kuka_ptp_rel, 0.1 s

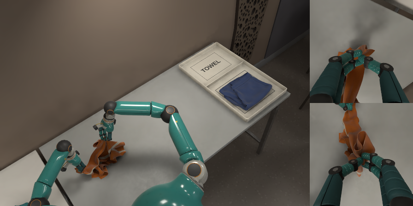R joints 120 47 -72 76 107 -80 56, 591 -12 969, 4 34 -94, 100 0 4, 0, tips 0 -3 142, 12 8 145, -12 6 145. L joints 110 64 -73 91 -81 88 71, 560 180 894, 0 -7 -100, 94 33 -3, 0, tips 0 1 141, 12 -6 144, -12 -2 143. Torso joints 384. Base. Camera -372 207 2367, 55 -32 -77, -58 -81 -7

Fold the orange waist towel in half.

R: PTP_REL {A1 0.44, A2 0.41, A3 0.16, A4 0.56, A5 -0.13, A6 -0.36, A7 0.37}
L: PTP_REL {A1 0.34, A2 0.49, A3 0.82, A4 -1.02, A5 1.11, A6 0.57, A7 -1.65}
